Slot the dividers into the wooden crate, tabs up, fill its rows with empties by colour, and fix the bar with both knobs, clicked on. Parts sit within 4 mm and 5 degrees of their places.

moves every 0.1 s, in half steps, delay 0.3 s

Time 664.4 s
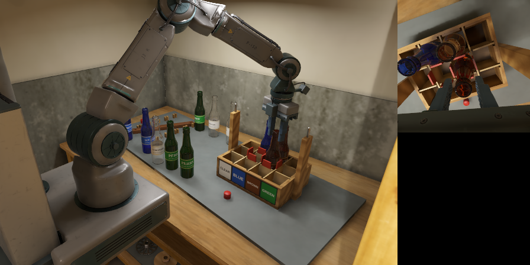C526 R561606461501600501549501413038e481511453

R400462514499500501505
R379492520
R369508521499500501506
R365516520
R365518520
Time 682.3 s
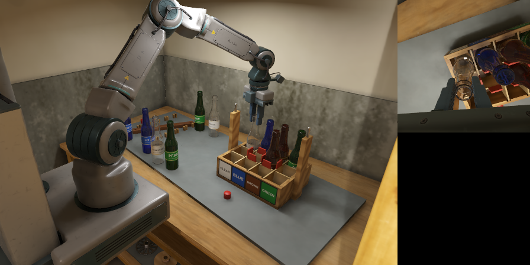C526 R550611492502600501549500413027e472518468

hold
hold
hold
hold
hold
hold
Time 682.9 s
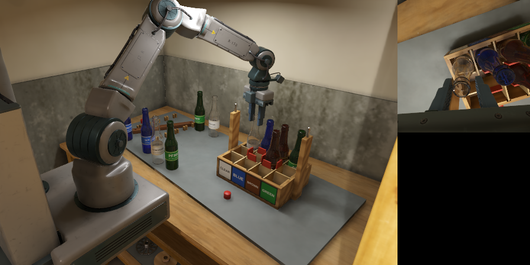C526 R550611493502600501549500413038e472518468

hold
hold
R500476500
R499450499
R490418499
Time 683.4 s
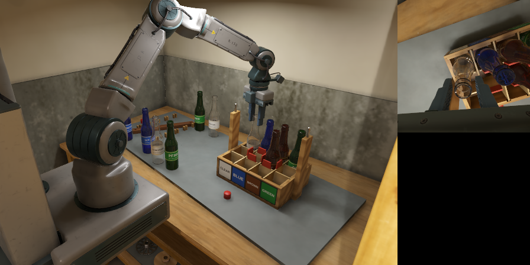C526 R550611493502600501549500413038e472518468

R479404497500502500500
R452408496500504500500e448454471
R426428492500508500505
R396458492499510501500
R381484488499512501511
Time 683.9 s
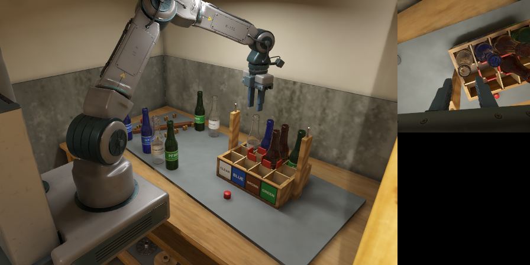C526 R548594492502600501548500413038e468513463

R373508487499512501500
R373520487499512501503
R372528489499512501500e432466444
R375530489500512503500
R375530489500512503500
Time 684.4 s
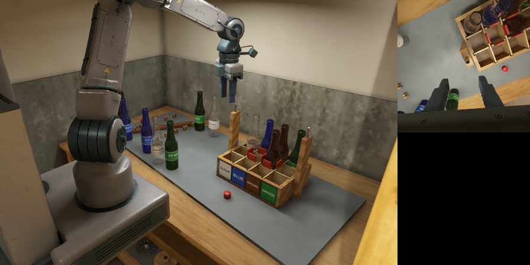C526 R520588490502600500540500408052e448499452

R376530487499512501500
R383528488499512501500
R395526491499510501500
R420520492499508501500
R446514494
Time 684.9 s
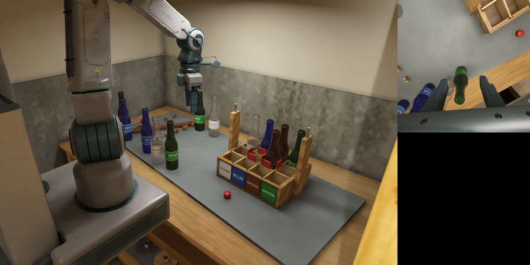C526 R488595487501600500530500405052e435491435

R473506497501502501500
R490500499501502501500
hold
hold
R501528501
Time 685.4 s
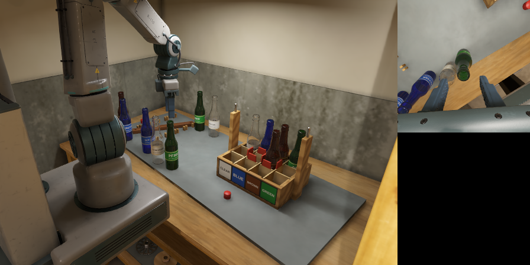C526 R473599485500600501526500403052e434489425

R501554501
R503566503e472522572
R501560501
R501542499
R500522500
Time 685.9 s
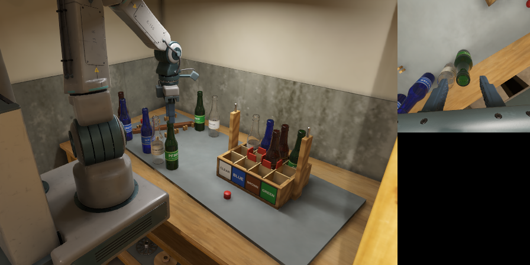C526 R473607485500600500525500403052e430491434

R500508500
hold
hold
R500498500500500500460
R500498500500500500460
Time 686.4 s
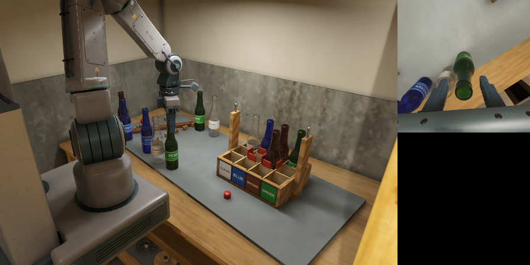C526 R473614485500600500525500403052e429493440

R500500500500500500460
R500500500500500500490
R500500500500500500490
R500500500500500500490
hold
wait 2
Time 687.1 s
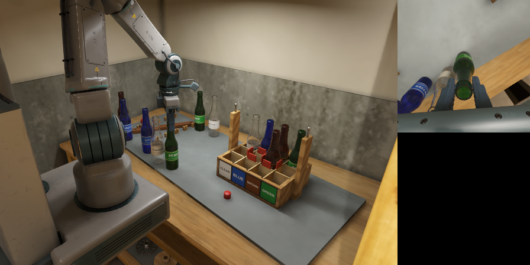C526 R473613485500600500525500403027e429493440

hold
R500476500
R503450497
R515422492
R533412484500502500500
R565424473500506500500
R593446460500508500500
R612460451500508500500
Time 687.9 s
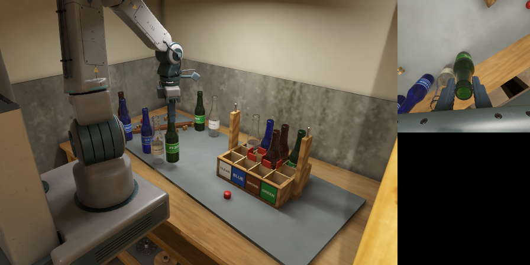C526 R475602485500600500525500403027e431490432

R615466448500508500500
R616470444501508499500e512508538
R616474441500508497500e516512550
R616478438500508497500
R615482434499510499500
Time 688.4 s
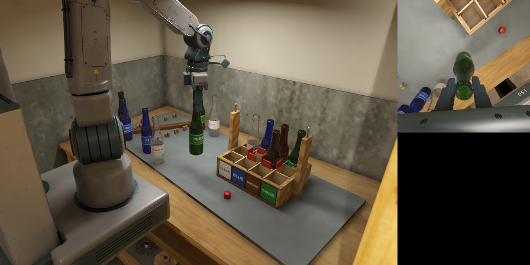C526 R500590473499600500518500402027e439488425

R614484431500510500500
R615482434500508500500
R616482435500508497500
R618482437500510497500e582538540
R618484445500510497500e594546537
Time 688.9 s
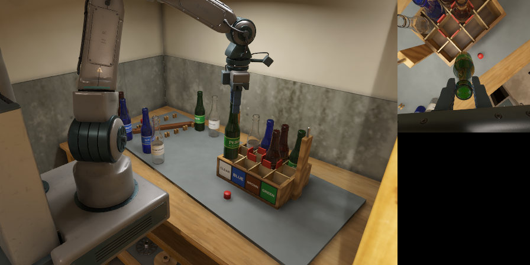C526 R529585457500600500511500401027e447493438

R620488461500508500500e602552531
R611498491500508500500
R596508517499508499500
R568512532500506497500
R541512532
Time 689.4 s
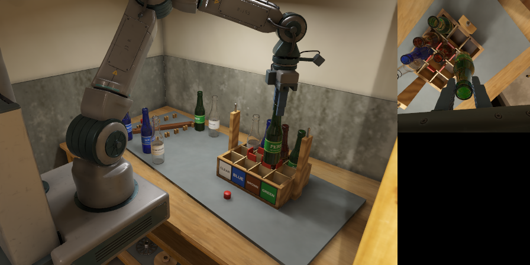C526 R562581444500600500502500400027e475506449

R518506519
R505502507
hold
hold
R501514499499500501500
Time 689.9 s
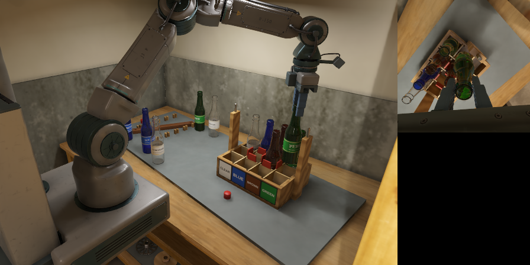C526 R572584450501600500500500400027e484513452

R501530499499502504500
R501546499
R501552499500500500500
R499562499e509518517
R499570499e512524519
R500572500
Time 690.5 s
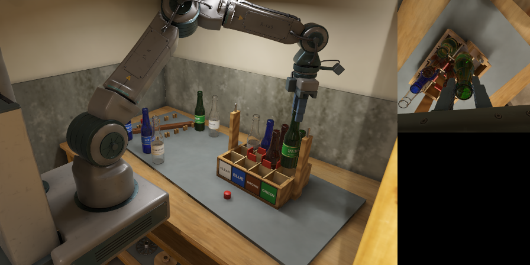C526 R572589450499600500499500400027e486515453

R500566500
R500548500
R500532500
R500516500
hold
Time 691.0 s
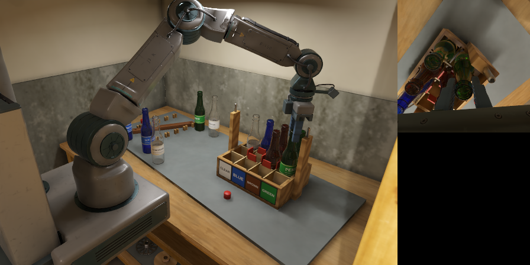C526 R572606450500600500499500400027e489520456

hold
hold
R500500500
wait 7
R500500500500500500511
hold
hold
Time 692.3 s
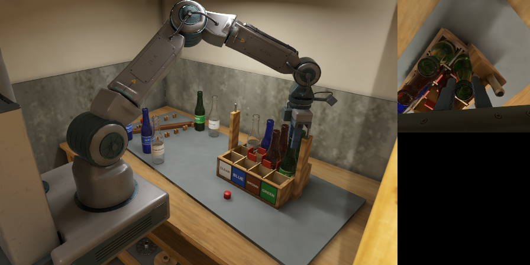C526 R572611450500600500499500400027e490522457

hold
hold
hold
hold
R500474500
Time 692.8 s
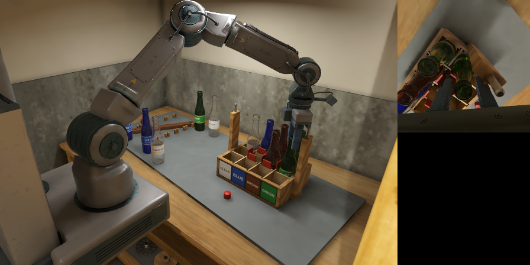C526 R572611450500600500499500400038e490522457

R499446501
R492418515
R483410533
R466430564
R452462591500500500504e449486529
R441492612e447498541
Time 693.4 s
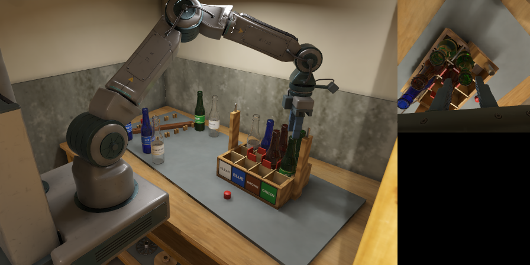C526 R571599452500600500499500400038e487518455

R436504620499500501504e448504542
R435510622e449506540
R435510622500500500504e452510540
R436512623e456514539
R435512622e459518539
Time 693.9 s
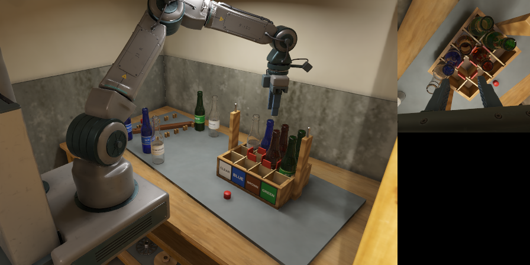C526 R558592477500600499499499400046e475515462

R436510620e464522540
R436510620e466528540
R436510623e472532539
R436510623501500501503e478538539
R435510622
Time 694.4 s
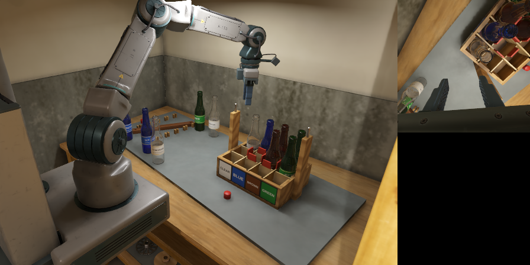C526 R540595511500600499499499400050e462520474

R437510619
R439510615
R445510604500500500500
R458508581
R471504555
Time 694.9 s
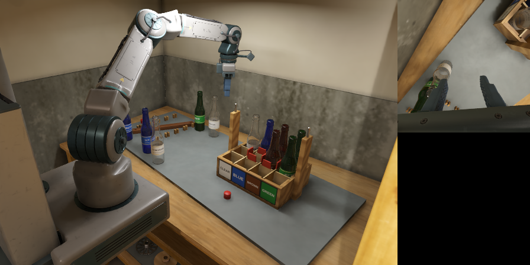C526 R523598542500600500499500400053e458531484

R487502526
R495500509
hold
hold
hold
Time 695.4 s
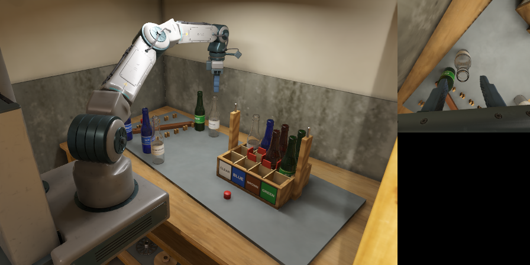C526 R517599554500600500499500400053e460539488

hold
R501500499
hold
hold
R501498499
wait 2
R499528501
R497554503
R497568503e487524515
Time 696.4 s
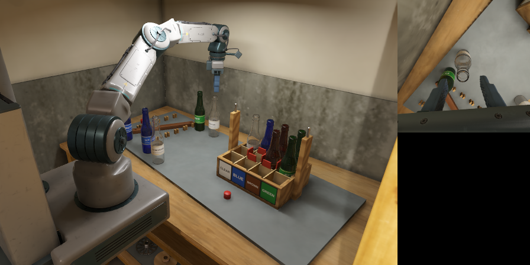C526 R517599554500600500499500400053e460539488

R499560501
R500544500
R500524500
hold
hold
